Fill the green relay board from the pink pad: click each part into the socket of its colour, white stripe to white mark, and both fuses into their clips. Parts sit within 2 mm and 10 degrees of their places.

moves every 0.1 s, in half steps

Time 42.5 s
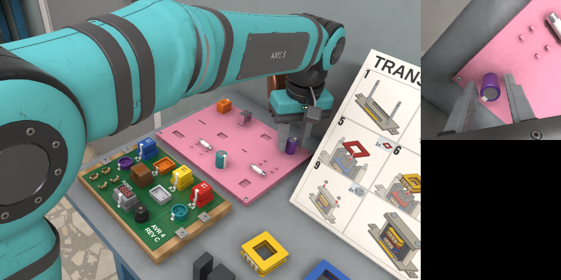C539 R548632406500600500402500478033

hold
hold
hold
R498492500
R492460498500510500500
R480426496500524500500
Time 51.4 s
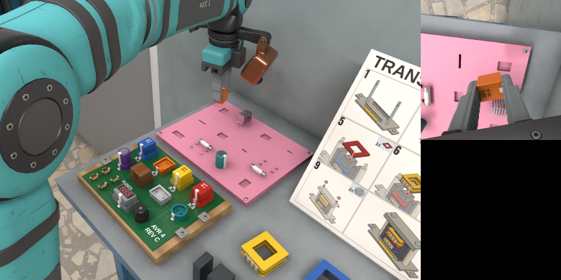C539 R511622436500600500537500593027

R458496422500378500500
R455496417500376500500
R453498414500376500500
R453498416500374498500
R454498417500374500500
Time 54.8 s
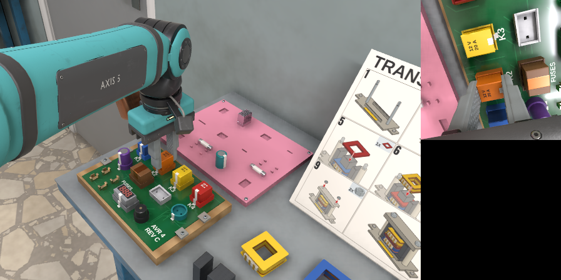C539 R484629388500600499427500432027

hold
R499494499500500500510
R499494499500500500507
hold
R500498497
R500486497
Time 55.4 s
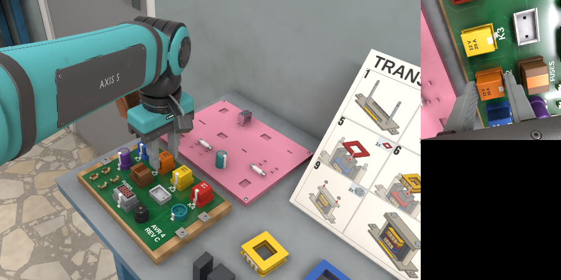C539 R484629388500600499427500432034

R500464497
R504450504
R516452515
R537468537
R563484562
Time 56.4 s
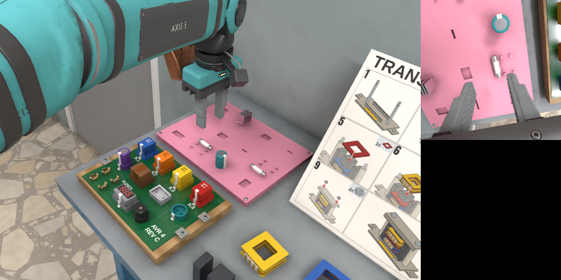C539 R506620410500600499427499432040

R599522596
R583530581
R560530558
R535518533
R516506512
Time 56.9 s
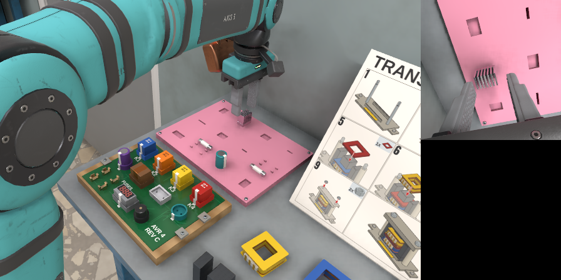C539 R525626429500600499427499432040

hold
hold
hold
R499516499
R499532499
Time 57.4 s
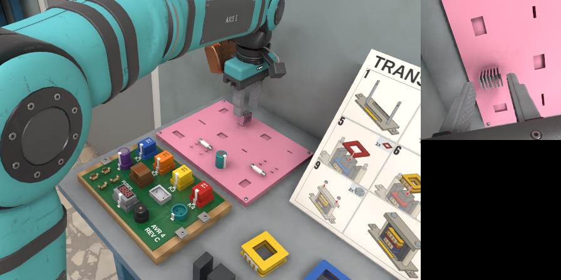C539 R526628430500600500427500432040

R500538497
R500526497
R500512497
R500504497500500500460
hold
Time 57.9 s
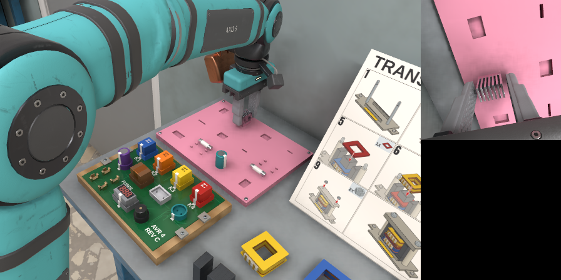C539 R526633430500600500427500432028

hold
hold
R498490496500498500500
R492458488500490500500
R482424475500478500500
R465414450500458500500
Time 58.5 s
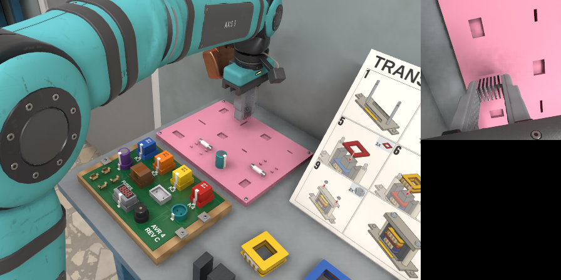C539 R525627428500600500430500428027

R449430424500438500500
R432458400500424500500
R422480384500418500500
R415494377500418500500
R414498376500418500500
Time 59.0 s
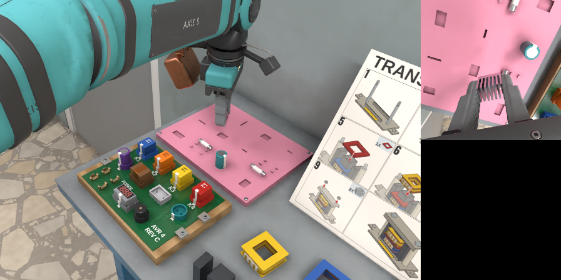C539 R512618410501600500473500404027

R414498375498418500500
R413500375498416500500
R416502378498416500500
R419506384498418500500
R433518403497426501500
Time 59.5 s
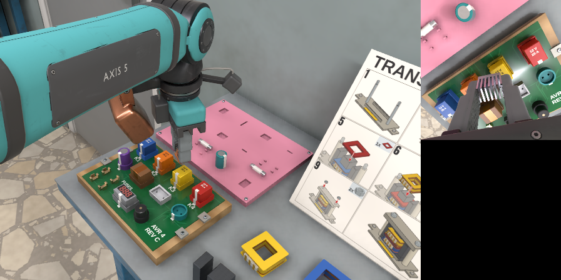C539 R493618382501600501537500407027

R449532425499438502500
R469536455499460502500
R483530477500478500500
R492516491
R497506497
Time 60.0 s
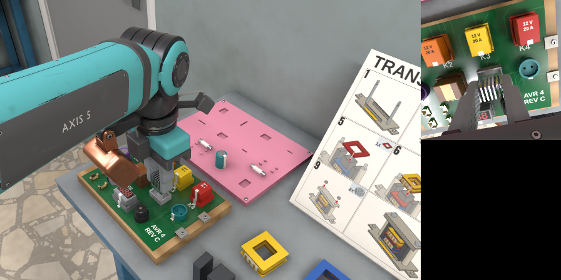C539 R484625370500600500568500427027

hold
hold
R499504499
R499514499
R499526499
R499534499
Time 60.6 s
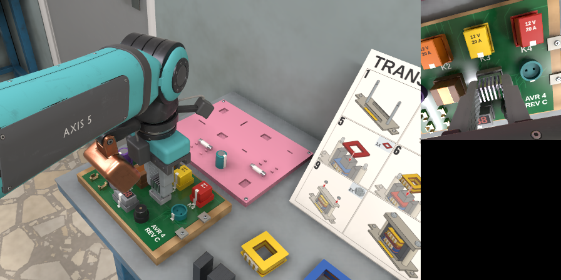C539 R484627370500600500568500427027

R499536499
R499536499
R499534499
R499532499
R499514499
R499498499
R499494499
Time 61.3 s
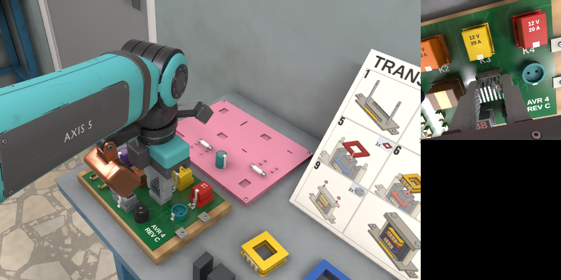C539 R484629370500600500568500427027

hold
hold
R499494499499500501510
R499494499500500500507
R499492499
R499474499500500500500
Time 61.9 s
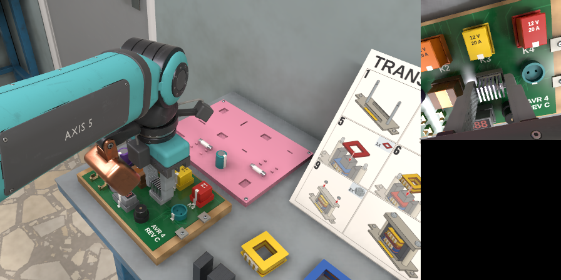C539 R484629370500600500568500427034

R500454497
R500450497
R500458500
R515476514
R535488530
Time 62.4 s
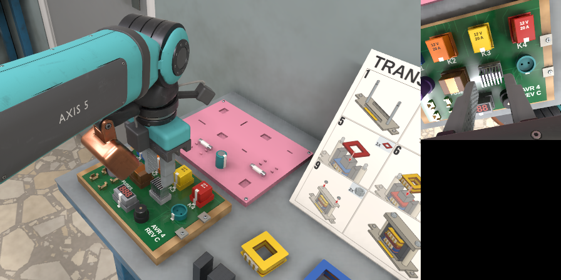C539 R484621370500600500568500427034

R564498557500498500500
R588504576
R600516589
R601526588
R585528573501498499500
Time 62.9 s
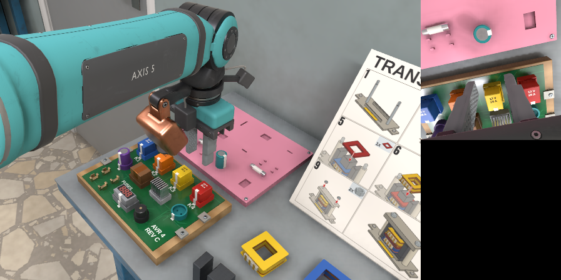C539 R503622387499600500569500427034

R564522552
R535512527
R514504511
hold
hold
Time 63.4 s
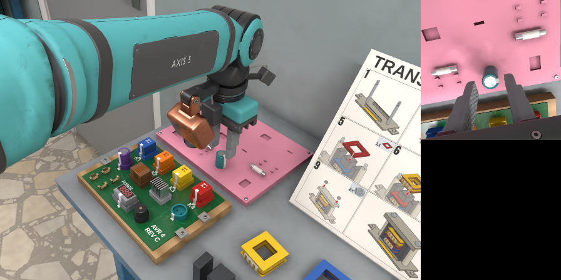C539 R512626394500600500570500428034

R499498499
R499502499
R499516499
R499534499
R499538499
R497530497
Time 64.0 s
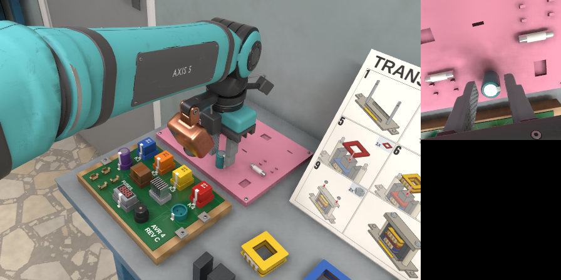C539 R512631394500600500570500428034

R499514499
R499504499500500500466
hold
hold
hold
R499492496500504500500
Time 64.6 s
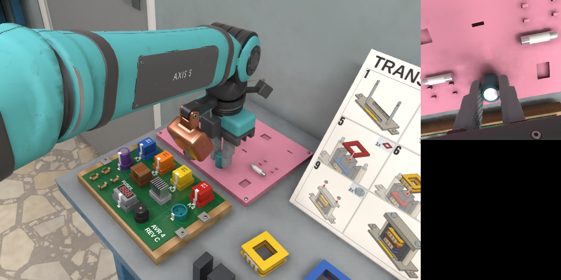C539 R511633394500600500570500428020

R494460486500518500500
R485426472500538500500
R472414450500568500500
R462430429500592500500
R452460414500608500500
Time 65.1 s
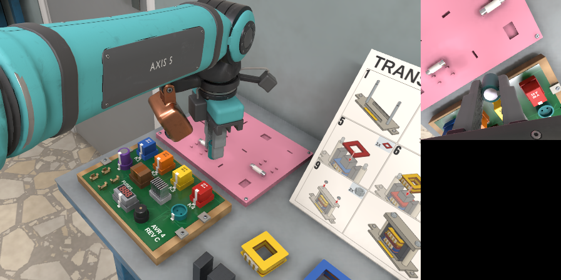C539 R506619385500600500531500405020

R449482405500612500500
R448496404500614502500
R449506405500612502500
R453520415500608502500
R459532431500598500500
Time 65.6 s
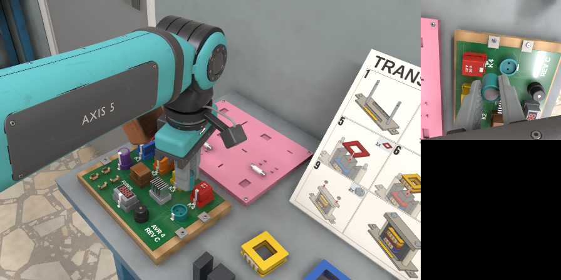C539 R495620364500600500448500415020

R475536455500570500500
R487530475500538500500
R493516490500514500500
hold
hold
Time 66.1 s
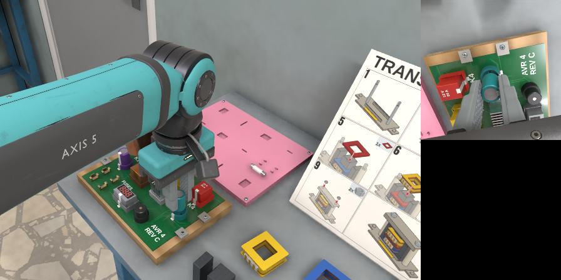C539 R493625360500600500429500430020

R500498500
hold
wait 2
R499504499
R499514499
R499526499
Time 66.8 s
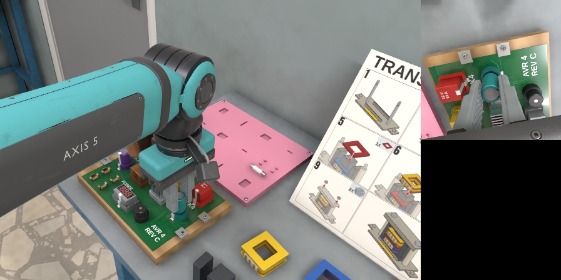C539 R493627360500600500429500430020

R499532499
R499534499
R499534499
R499536499501500501500
R499532499
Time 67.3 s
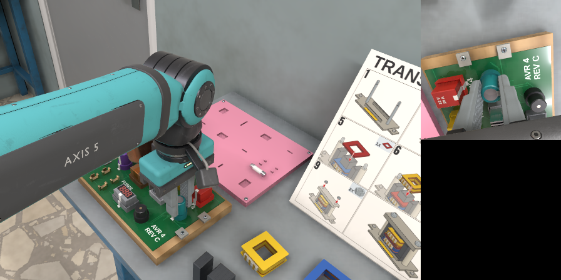C539 R493629360500600500429500430020

R499516499
R499498499
R499494499
hold
hold
hold
R499494499500500500510
R499494499500500500508
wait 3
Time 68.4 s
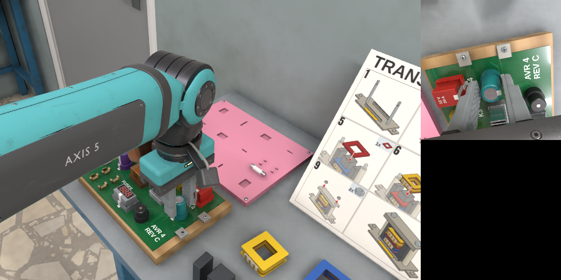C539 R493629360500600500429500430028

hold
R499486499
R499466499
R501452499
R504452501
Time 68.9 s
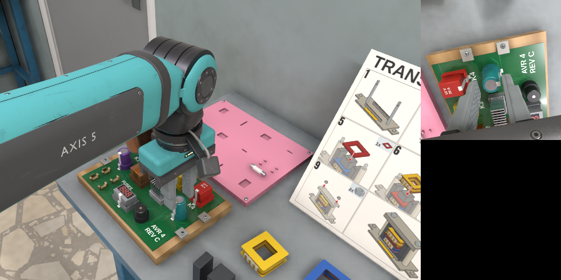C539 R493624360500600500429500430028

R517466514
R537482531500502500500
R563494550500504500486
R584500568
R596502579500504500500
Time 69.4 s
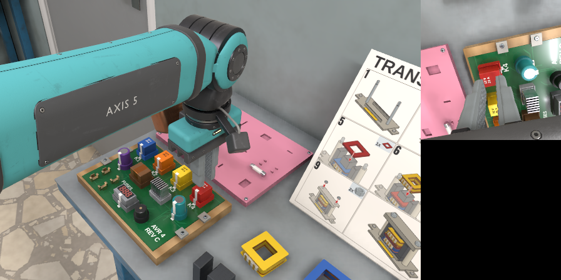C539 R505620370500600500427500431014

R603504584500504500500
R600518580500506500500
R596540578
R582554567500504497500
R561554549
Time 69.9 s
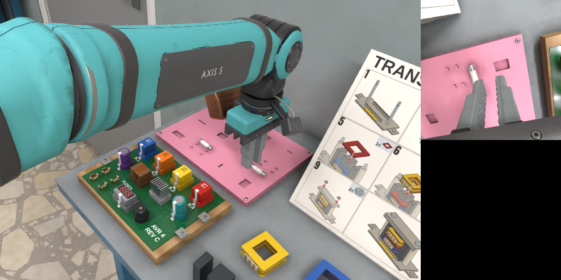C539 R526628387499600499425499434014

R536536529501502499500
hold
hold
R498498499
hold
hold
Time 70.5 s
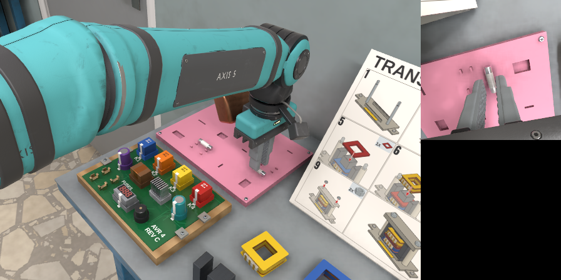C539 R530631390500600500425500434014

R500508497
R500516497
R498518499
R500514500
hold
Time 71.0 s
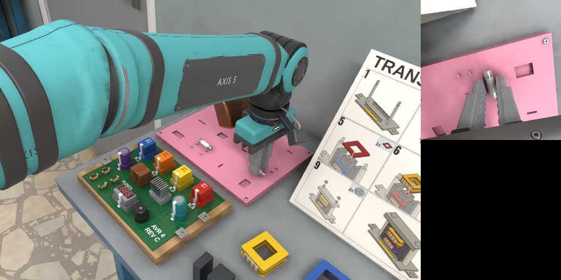C539 R530634390500600500425500434014

R498502499500498500486
R498498499
hold
hold
R497492497
R483462495
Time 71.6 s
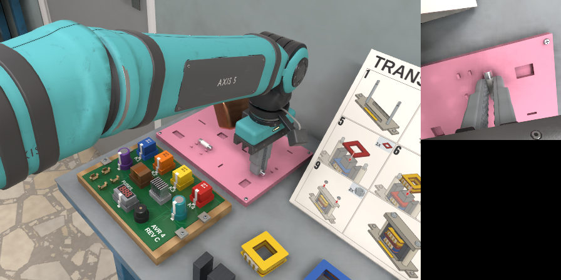C539 R529634390499600500425499434008

R463432494
R424420489
R390434485
R359462482500498500500
R343482478
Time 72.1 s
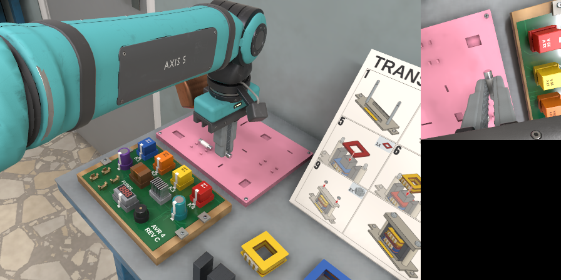C539 R508621387501600500426500433008

R333496477
R332500478500498503500
R332500478
R339500478500498503500
R360502481
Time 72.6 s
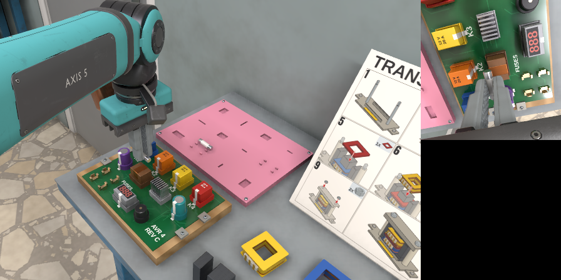C539 R472621383501600500426500432008

R389506485500498503500
R430520490
R462534494
R484538496
R494530497
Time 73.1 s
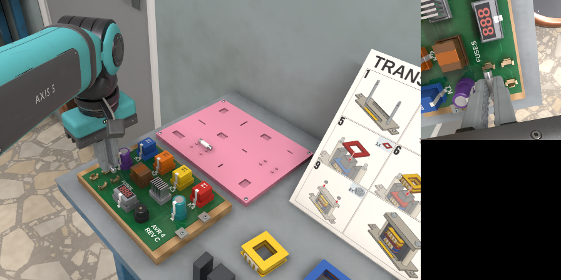C539 R460627381500600499427500432008

R499518499
hold
hold
hold
R499504499
R499514499501500499500
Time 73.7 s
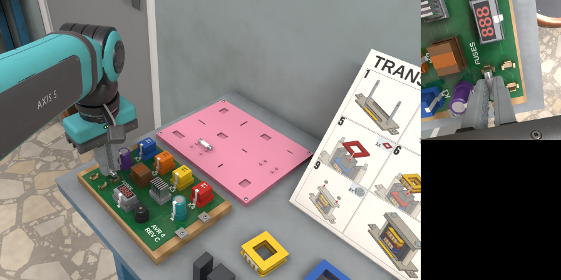C539 R460629381500600500427500432008

R499528499
R499534499
R500532497
R500522497
R500510497
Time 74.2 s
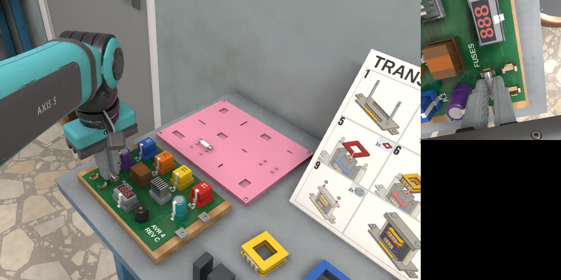C539 R460631381500600501427501432008

R500498497
R500494497
hold
hold
R499494499500500500510
R499494499500500500506
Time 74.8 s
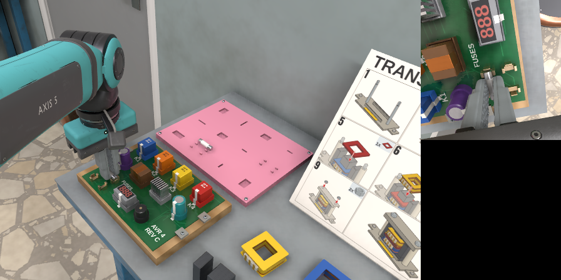C539 R460631381500600500427500432010

hold
hold
R500494497
R500476497
R500456497
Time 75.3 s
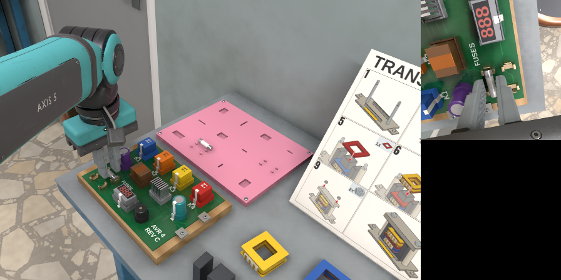C539 R460629381500600500427500432014

R499450499
R501456501
R516474509
R538488521
R572498543
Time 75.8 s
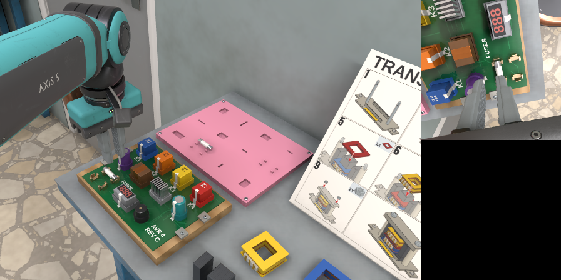C539 R462622383500600500427500432014

R603500563
R624502578
R633508580
R633524580
R629540576500500497500
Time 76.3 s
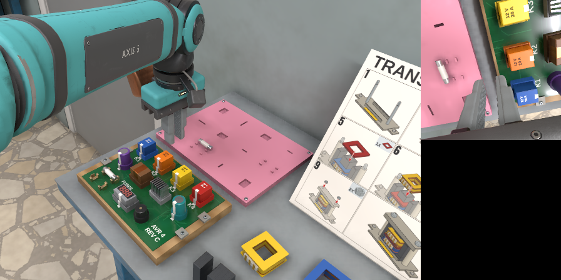C539 R491625401499600500427499432014

R604546562
R572538543
R536522520
hold
R503500500
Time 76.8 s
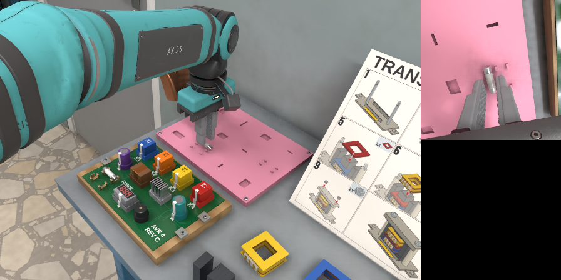C539 R504631409500600500427500432014

hold
hold
R501506499
R500514497
R500518497
R499514499
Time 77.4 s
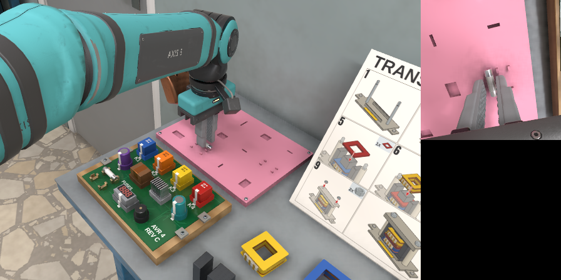C539 R504633409500600500427500432014

hold
R499500499500500500486
R500498497
hold
hold
R497490497
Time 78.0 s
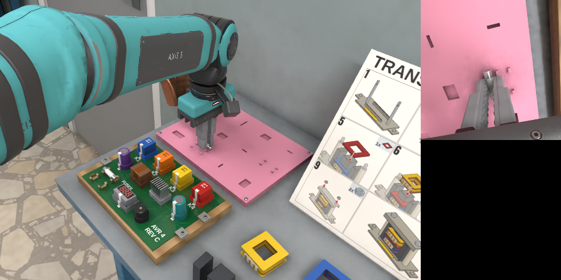C539 R504635409500600500427500432008

R484458488
R465424476
R430410451
R399424433
R376454419
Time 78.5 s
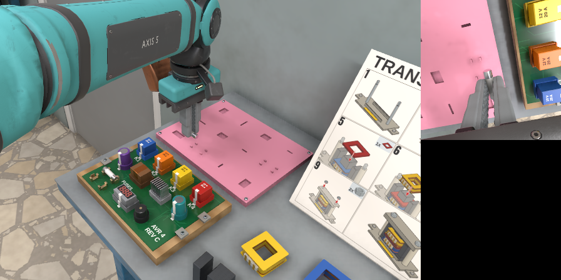C539 R493621402501600500427500432008

R367480414
R364498411
R365508410
R380526418
R400544431
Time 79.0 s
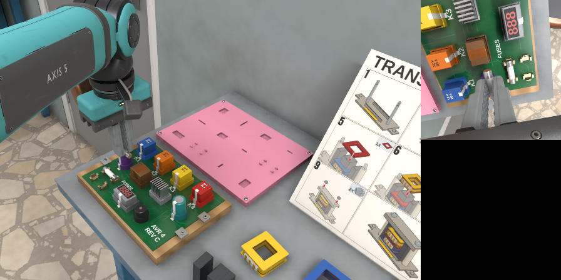C539 R466620384501600500427501432008

R433550457
R462542476
R484524491
hold
hold
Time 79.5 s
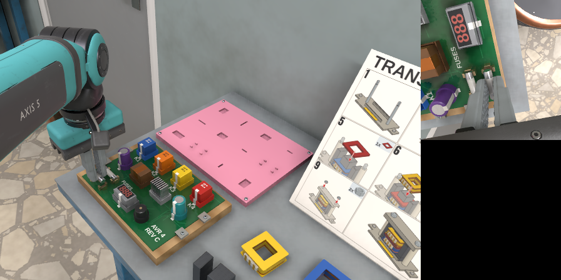C539 R455628377500600500427500432008

hold
R499506499
R499514499
R497528500
R500536500
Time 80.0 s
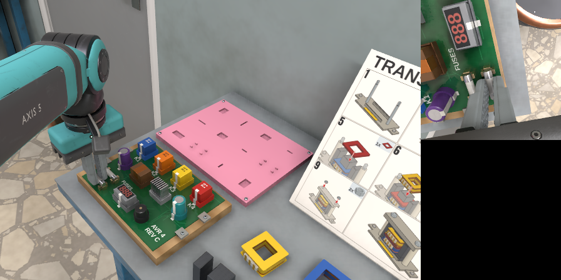C539 R455631377500600500427500432008

R499532499
R499524499
R499510499
R499498499
R499494499
hold
R499494499500500500500
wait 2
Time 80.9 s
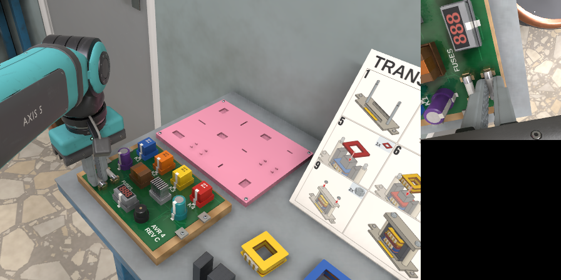C539 R455631377500600500427500432008

R499494499500500500510
R499494499500500500506
hold
hold
R499490499
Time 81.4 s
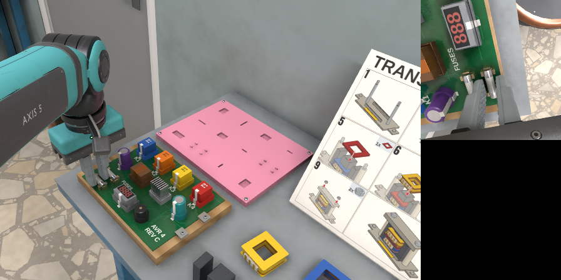C539 R455631377500600500427500432014

R499476499
R499454499
R500430497
R500408497500500500540
R499394499500500500540
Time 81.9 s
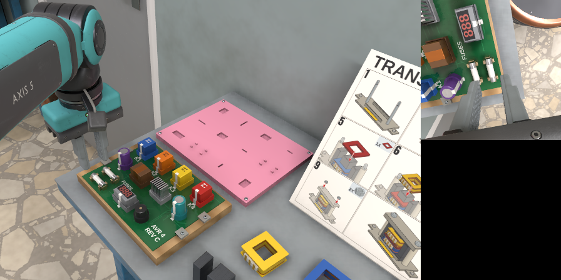C539 R455620377500600500427500432025

R499394499500500500535
R499404499
R499422499
R499444499
R499466499
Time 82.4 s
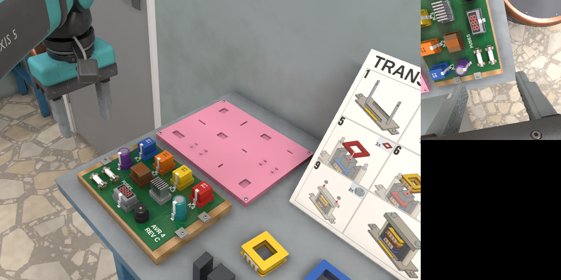C539 R455600377500600500427500432060

hold
hold
hold
hold
hold
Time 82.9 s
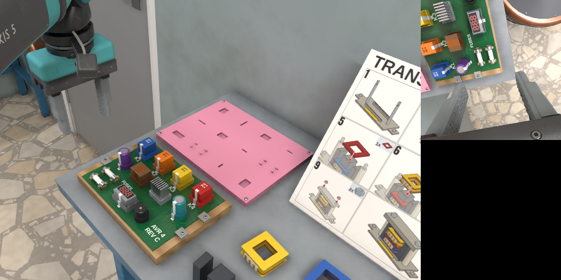C539 R455598377500600500427500432060

hold
hold
hold
